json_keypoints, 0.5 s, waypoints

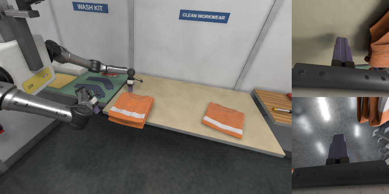R 323 120 860, 49 -12 -86, 84 -19 50, 0. L 525 487 833, -2 -26 -96, -8 -96 26, 0. Base. Camera 675 -666 1555, 0 82 -57, 100 3 5
{"right": {"points": [264.6, 133.8, 963.5, 314.8, 121.5, 854.8, 331.7, 117.7, 864.9]}, "left": {"points": [527.7, 518.9, 948.6, 524.0, 477.7, 835.5, 525.5, 496.9, 830.2]}, "base": [0.0, 0.0, 0.000]}

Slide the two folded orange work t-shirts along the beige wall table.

{"right": {"points": [292.5, 152.0, 936.0, 343.0, 139.1, 827.4, 359.7, 134.9, 837.5]}, "left": {"points": [595.2, 493.7, 942.9, 588.2, 458.9, 827.8, 592.3, 478.0, 823.5]}}
